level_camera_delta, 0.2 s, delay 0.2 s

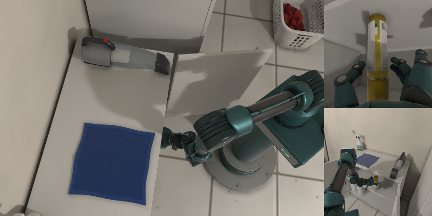R 29 1430 479, -75 57 33, -41 0 -91, 63, tips 0 -42 144, 35 91 139, 12 40 147, -12 40 147, -35 93 137. Camera 2024, 7 92 39, 100 -7 0

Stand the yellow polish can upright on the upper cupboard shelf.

R555481479500500500529t500485500i500508494m500515500r500515500l500509492
